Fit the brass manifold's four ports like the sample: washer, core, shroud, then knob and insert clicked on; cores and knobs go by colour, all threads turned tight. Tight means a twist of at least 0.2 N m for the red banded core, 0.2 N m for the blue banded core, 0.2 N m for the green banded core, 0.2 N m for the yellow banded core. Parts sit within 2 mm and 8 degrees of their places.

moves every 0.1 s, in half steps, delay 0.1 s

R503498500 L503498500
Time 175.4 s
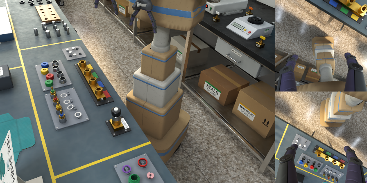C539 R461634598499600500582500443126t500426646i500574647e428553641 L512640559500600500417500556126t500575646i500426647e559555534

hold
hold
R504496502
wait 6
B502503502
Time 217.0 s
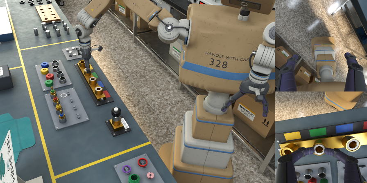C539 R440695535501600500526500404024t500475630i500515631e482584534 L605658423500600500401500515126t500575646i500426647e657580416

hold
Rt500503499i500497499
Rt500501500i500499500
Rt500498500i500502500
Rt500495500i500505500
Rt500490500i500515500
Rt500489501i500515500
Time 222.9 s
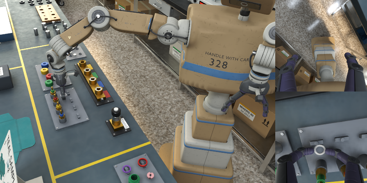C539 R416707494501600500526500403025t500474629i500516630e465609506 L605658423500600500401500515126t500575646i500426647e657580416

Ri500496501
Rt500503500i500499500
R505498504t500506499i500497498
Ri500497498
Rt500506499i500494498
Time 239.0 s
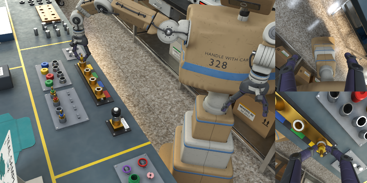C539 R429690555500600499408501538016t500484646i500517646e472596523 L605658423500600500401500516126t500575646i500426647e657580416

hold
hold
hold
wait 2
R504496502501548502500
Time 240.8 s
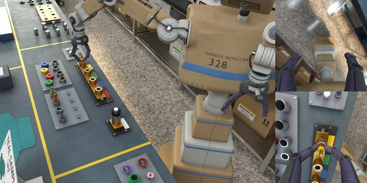C539 R429690556500600499594500533016t500483646i500516646e479590534 L605658423500600500401500516126t500575646i500426647e658580416

R504496499502612499500
R503496500502612499500
R503496500500614500500
R503496500500614500500
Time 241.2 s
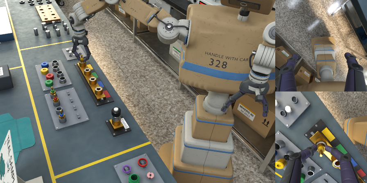C539 R430690556500600500586500449016t500483646i500516646e481593537 L605658423500600500401500516126t500575646i500426647e658580416

R503498500500612500500
R503498500500612500500
R503496500500612500500
R503496500500614500500
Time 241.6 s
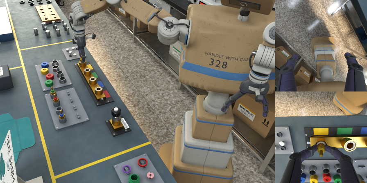C539 R430690556500600500517500402016t500483646i500516646e481597540 L605658423500600500401500515126t500575646i500426647e657580416

R503498500498612501500
R503498500498614501500
R503498500500614500500
R501498502499614498500
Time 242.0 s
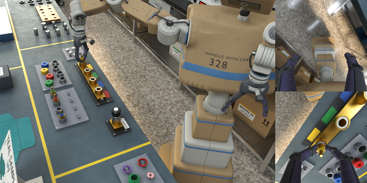C539 R430690555500600500436500423016t500483646i500516646e481602543 L605658423500600500401500515126t500575646i500426647e657580416

R501498502499612498500
R504498502500616500500e495512496
R504498502500614500500e499498498
R502498503500612500500e496500495
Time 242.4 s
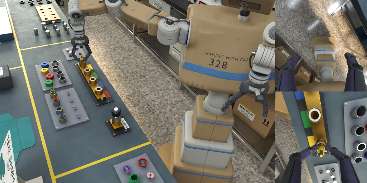C539 R429691555500600500400500499016t500484646i500517646e481605542 L605658423500600500401500515126t500575646i500426647e657580416

R502498503500612500500e496504495
R502498503500616500500
R502498503500606500500i500481492e495512496
R504498502500566500500
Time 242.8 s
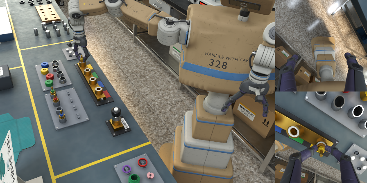C539 R429691555500600500426500567016t500484646i500516646e480606542 L605658423500600500401500516126t500575646i500426647e657580416

R504498502500522500500
hold
hold
Rt500510496i500485494
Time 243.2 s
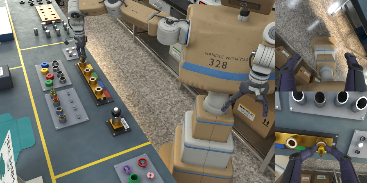C539 R429691555501600500449501586016t500484646i500516646e480606542 L605658423500600500401500516126t500575646i500426647e657580416

R504498502501496502500t500503499i500495499
R504498502501494502500t500499500i500501500
R504498502500486500500t500497500i500503500
R504498502500450500500t500495500i500505500
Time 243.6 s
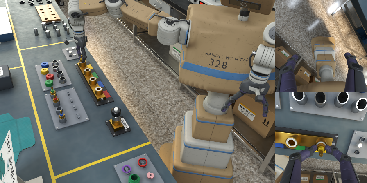C539 R429691555500600500447500585019t500482646i500518647e480606542 L605658423500600500401500515126t500575646i500426647e657580416

R504496502500410500500t500494500i500506500
R503496500500392500500i500504500
R504496499500384500500t500498500
R504496499498386501500
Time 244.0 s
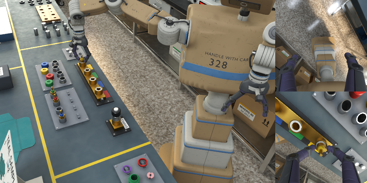C539 R429691556500600500403500522031t500476646i500523646e481602542 L605658423500600500401500516126t500575646i500426647e657580416

R503496500498386501500
R503496500500386500500
R503496500500386500500
R503496500500386500500
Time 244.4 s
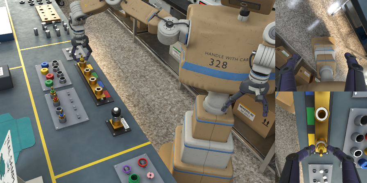C539 R429690555501600500421500439031t500476646i500523646e481596540 L605658423500600500401500516126t500575646i500426647e657580416

R503496500500386500500
R503496500498384501500
R502496503498384501500
R502496503501386502500
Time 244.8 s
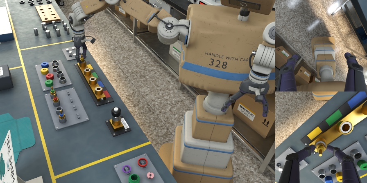C539 R430690555501600500485500401031t500476646i500523646e480593537 L605658423500600500401500516126t500575646i500426647e657580416

R503496500501384502500
R503496500498384501500
R503496500500386500500
R503496500500388500500
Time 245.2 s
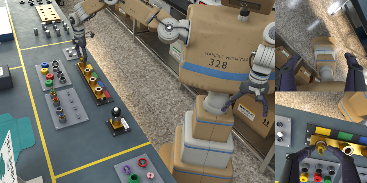C539 R430690556500600500566500425031t500476646i500523646e479590534 L605658423500600500401500516126t500575646i500426647e657580416

R503496500500384500500
R501496502498386501500
R501498502498384501500
R501498502498384501500
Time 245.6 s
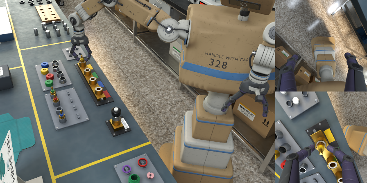C539 R429690556501600500599499514031t500476646i500523646e477590529 L605658423500600500401500516126t500575646i500426647e657580416

R503496500500384500500
R503496500500386500500
R504496502498386501500
R504496502498386501500e497506500
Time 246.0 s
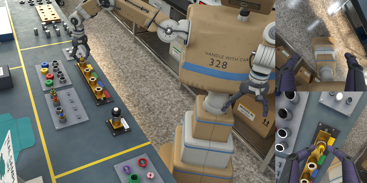C539 R429690556501600500553499585031t500476646i500523646e474592525 L605658423500600500401500516126t500575646i500426647e657580416

R503496500498384501500e501502504
R503496500500386500500e500502503
R503496500500384500500e498504501
R503496500500386500500e498504501
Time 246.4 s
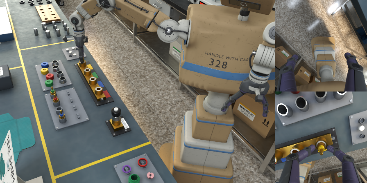C539 R430690556500600500478500598031t500476646i500523646e474592525 L605658423500600500401500516126t500575646i500426647e657580416

R503498500500392500500
R503498500500432500500
R503496500500476500500
hold
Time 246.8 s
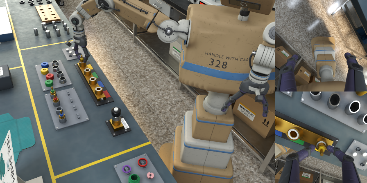C539 R430690555500600501425500566031t500476646i500523646e474592524 L605658423500600500401500515126t500575646i500426647e657580416

R504496502498500501500
hold
hold
hold
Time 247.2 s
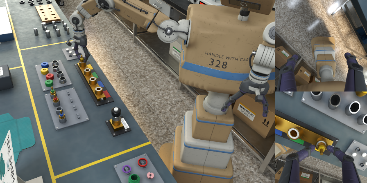C539 R430690556500600500425500566031t500476646i500523646e474592524 L605658423500600500401500516126t500575646i500426647e657580416

hold
R502498499
hold
hold
R503498500
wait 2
Rt500505500i500496500
R503496500500502500500
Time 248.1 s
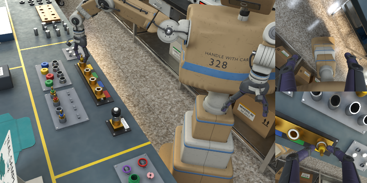C539 R429690555500600500425500566031t500476646i500523646e474592524 L605658423500600500401500516126t500575646i500426647e657580416

R503496500500504500500t500505500i500496500
R503496500500512500500t500505500i500501500
R504498502500548500500t500505500i500501500
R504498502500588500500t500505500
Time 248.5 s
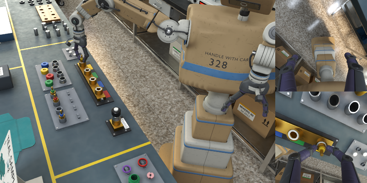C539 R429690555500600500432500573022t500482646i500521647e474592525 L605658423500600500401500516126t500575646i500426647e657580416

R501496502500608500500t500501500i500498500
R501496502500614500500t500505497i500491497
R501498502500614500500t500510495i500484494
R501498502500614500500t500513494i500480492
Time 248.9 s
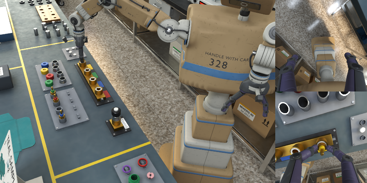C539 R429690555500600500507500600020t500484646i500520646e477590529 L605658423500600500401500515126t500575646i500426647e657580416

R504496502501614502500
R504496502501614502500
R504496502500616500500i500483494
R504496502499618498500
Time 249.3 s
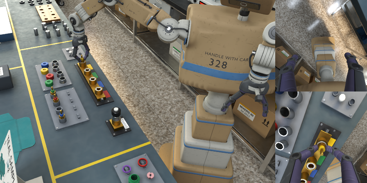C539 R429691555500600500581500559017t500485645i500519646e479590533 L605658423500600500401500516126t500575646i500426647e658580416

R504496499500614500500
R504496499500614500500
R504496499500618500500
R504496499499614498500
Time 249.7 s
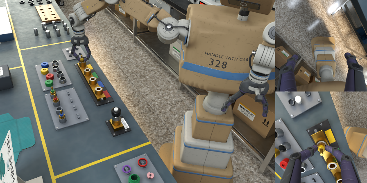C539 R429690556500600500597500474017t500484646i500518646e481592537 L605658423500600500401500516126t500575646i500426647e658580416

R504496499499614498500
R504498499500614500500
R503498498500616500500
R503496498500614500500
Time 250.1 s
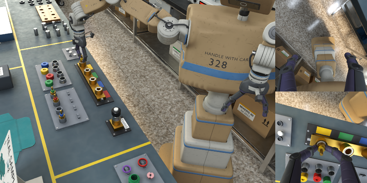C539 R429691556500600500551500414017t500484646i500518646e481595539 L605658423500600500401500516126t500575646i500426647e658580416

R503498498498616501500
R503498498497616500500
R503496498499614498500
R502498499500614500500
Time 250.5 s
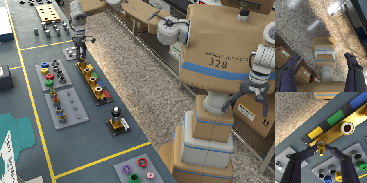C539 R430690556500600500457500410017t500484646i500518646e481601542 L605658423500600500401500515126t500575646i500426647e658580416

R503498498500614500500
R503498498498614501500e492520496
R502498499498616501500e494510495
R502498499500616500500e494502492
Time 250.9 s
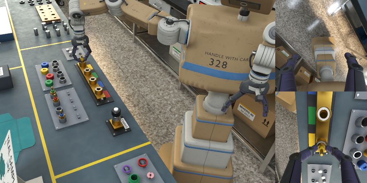C539 R430691556500600500407500464017t500484646i500518646e481605543 L605658423500600500401500515126t500575646i500426647e658580416

R502498499500614500500e494502492 L503498500
R502498499500614500500e496504495
R500498500500618500500
R500498500500610500500
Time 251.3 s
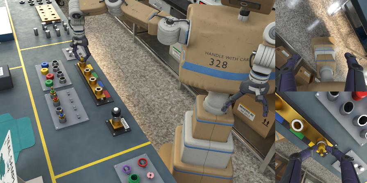C539 R430691555501600500419500559017t500484646i500518646e480606542 L605658423500600500401500515126t500575646i500426647e657580416

R503498500500566503500
R503498500500524503500
hold
Rt500509497i500490497
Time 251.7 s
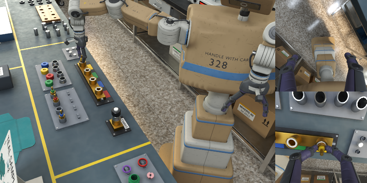C539 R430691555500600500449500586017t500484646i500518646e480608543 L605658423500600500401500515126t500575646i500426647e657580416

Rt500505498i500494498
R501496502500498500500t500502499i500498499
Rt500499500i500501500
R503498500500496500500t500497500i500503500
R503498500500486500500t500497500i500504500
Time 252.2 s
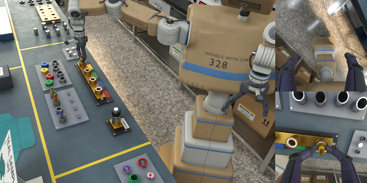C539 R429691555500600500449500586020t500483646i500519646e480608542 L605658423500600500401500515126t500575646i500426647e657580416

R504496502500452500500i500503500
R504496502500416500500t500497500i500501500
R504496502500396500500t500497500
R503496500500390500500e504470495
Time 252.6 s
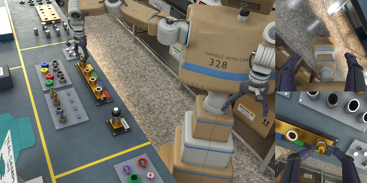C539 R429691555500600500422500562026t500479646i500522646e480606542 L605658423500600500401500516126t500575646i500426647e657580416

R504496499500388500500i500500501
R506496501500388500500t500499500
R503496500498388501500i500501500
R503496500498388501500
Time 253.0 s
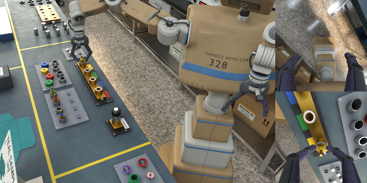C539 R429691555501600500404501472029t500477646i500522647e481598540 L605658422500600500401500515126t500575646i500426647e657580416

R503496500500386500500
R503496500501386502500
R503496500498388501500
R502496503498388501500
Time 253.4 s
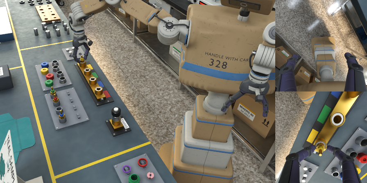C539 R429690555500600500458500409030t500477646i500523646e481594538 L605658422500600500401500516126t500575646i500426647e657580416

R501498502500386500500
R503496500501388502500
R503496500501388502500
R501496502500388500500
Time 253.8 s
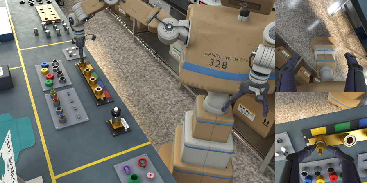C539 R429690555500600500543500410030t500477646i500523646e479590534 L605658423500600500401500516126t500575646i500426647e657580416

R501496502500390500500
R504496502498390501500
R504496502498390501500
R503496500500388500500
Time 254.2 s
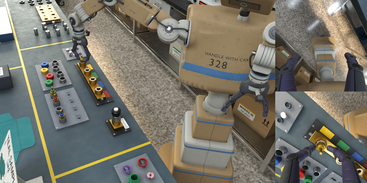C539 R429690555500600500593500462030t500477646i500523646e478590531 L605658422500600500401500516126t500575646i500426647e657580416

R503496500500386500500
R501498502500386500500
R501498502498388501500
R503496500498390501500
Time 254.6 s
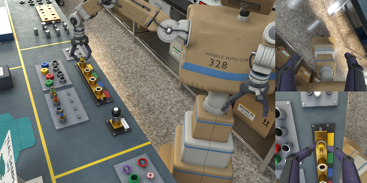C539 R429690555501600501589499546030t500477646i500523646e476590527 L605658422500600500401500516126t500575646i500426647e657580416

R503496500500390500500
R503496500500388500500e496506498
R503496500498386501500e502500506
R503496500498386501500e500504503
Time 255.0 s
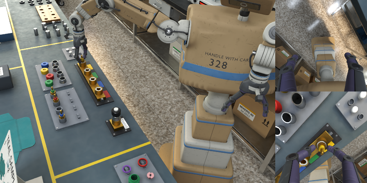C539 R429690555500600500513500599030t500477646i500523646e474592525 L605658422500600500401500516126t500575646i500426647e657580416

R504498502500388500500e498506501
R503498500500386500500
R503496500500386500500
R503496500500394500500
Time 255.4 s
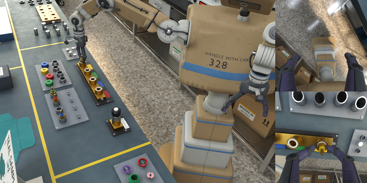C539 R429690555500600500433500574030t500477646i500523646e473593523 L605658423500600500401500515126t500575646i500426647e658580416

R503496500500438500500
R504496502500478500500
hold
hold
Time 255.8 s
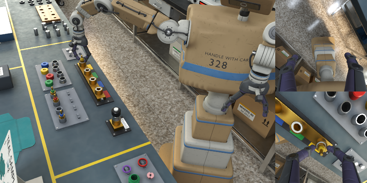C539 R429690555500600500410500543030t500477646i500523646e472594522 L605658423500600500401500516126t500575646i500426647e658580416

Rt500504500i500496500
R503498500500502500500
R503498500500504500500t500504500
R503498500500512500500t500504500i500499500
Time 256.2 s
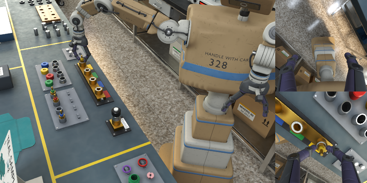C539 R429690555500600500410500544024t500480646i500521646e472595523 L605658423500600500401500515126t500575646i500426647e658580416

R503496500498550501500t500504500i500501500
R504496502498590501500t500504500
R504496502500610500500t500505500
R501498502500614500500t500502499i500496499
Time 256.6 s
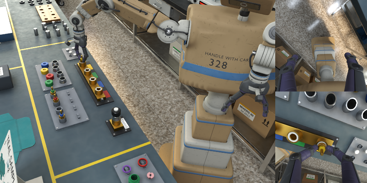C539 R430690555500600500449500586021t500484646i500521646e474592525 L605658423500600500401500516126t500575646i500426647e658580416

R501498502500616500500t500506497i500488496
R501496502500616500500t500511495i500481494
R501498502500618500500t500512495i500481493
R503496500500618500500t500512495
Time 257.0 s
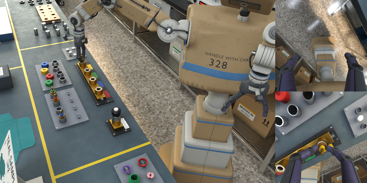C539 R429690555500600500524500597018t500485645i500519646e476590528 L605658423500600500401500516126t500575646i500426647e657580416

R503496500500616500500
R503496500500616500500t500512495
R504496499500618500500
R504496499500616500500e507512522
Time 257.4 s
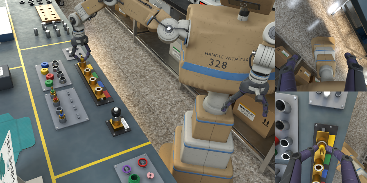C539 R429690555500600500595500531017t500485645i500519646e479590533 L605658423500600500401500516126t500575646i500426647e658580416

R504498499500616500500
R504498499499618498500
R504498499499618498500
R503498498499618498500
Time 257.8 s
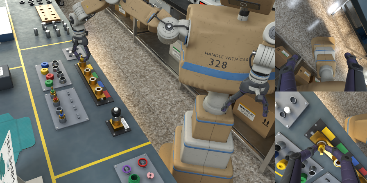C539 R429690556500600500585500447017t500484646i500518646e481593537 L605658423500600500401500516126t500575646i500426647e658580416

R503498498500620500500
R503498498500614500500
R503498498499618498500
R503498498499616498500
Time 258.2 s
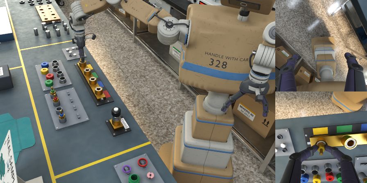C539 R429690556500600500511500401017t500484646i500517646e481597541 L605658423500600500401500516126t500575646i500426647e658580416

R503498498500618500500
R502498496500616500500
R502498496498616501500
R503498498498618501500
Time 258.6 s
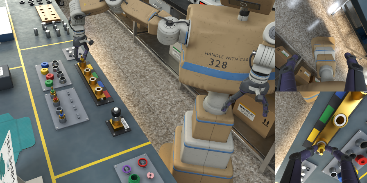C539 R430690556500600500429500429017t500484646i500517646e481603542 L605658423500600500401500516126t500575646i500426647e658580416

R502498499500618500500e491520494
R500498497500606500500e490508490
R500498497500568500500
hold
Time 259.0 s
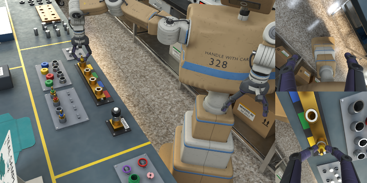C539 R430690555501600500400501495017t500484646i500518646e480605542 L605658423500600500401500516126t500575646i500426647e657580416

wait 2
Rt500507498i500492498
Rt500499500i500499500
R502498499498494501500t500498500i500502500
R500498500498484501500t500496500i500504500
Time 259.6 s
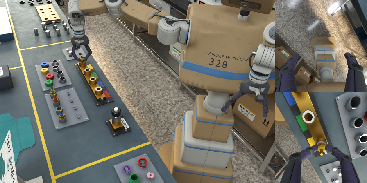C539 R430690555501600500400501497019t500483646i500519646e480605542 L605658423500600500401500516126t500575646i500426647e657580416

R500498500501452502500
R501498502501420502500i500502500
R504496502501402502500i500500499
R504496502501396502500t500498500i500499500
